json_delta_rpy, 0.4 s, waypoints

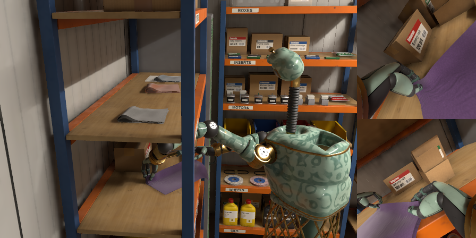R 348 306 1203, -24 95 -21, 97 24 -3, 9, tips 13 29 104, 18 51 105, 4 50 105. L 317 555 1198, 5 1 -100, -99 -12 -5, 0, tips 12 -38 102, 18 -48 105, 4 -48 104. Camera -743 1250 1856, 74 -59 -31, -62 -78 -1

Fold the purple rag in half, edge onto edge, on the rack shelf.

{"right": {"position": {"x": 0.2, "y": -1.9, "z": 0.7}, "rotation": {"roll": -0.1, "pitch": -0.1, "yaw": 0.2}, "grip": 0.25, "thumb": {"thumb_x": -0.3, "thumb_y": -6.6, "thumb_z": -0.2}, "index": {"index_x": 0.4, "index_y": 5.2, "index_z": -0.4}, "middle": {"middle_x": 0.0, "middle_y": 6.2, "middle_z": -0.1}}, "left": {"position": {"x": 0.5, "y": 2.3, "z": -0.2}, "rotation": {"roll": -0.3, "pitch": 0.1, "yaw": 0.1}, "thumb": {"thumb_x": 2.4, "thumb_y": -14.2, "thumb_z": -6.6}, "index": {"index_x": -0.8, "index_y": 12.6, "index_z": -5.5}, "middle": {"middle_x": -0.3, "middle_y": 2.9, "middle_z": -1.5}}}
